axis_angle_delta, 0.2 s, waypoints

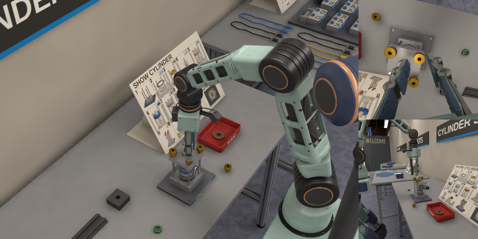R 426 -38 210, -1 -1 -100, -41 91 -1, 37. Camera -104 858 1289, 40 -62 -67, -85 -53 -1

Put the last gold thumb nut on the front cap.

position: -2.2 -5.6 1.0; rotation: 0.01 0.02 1.00 37.6
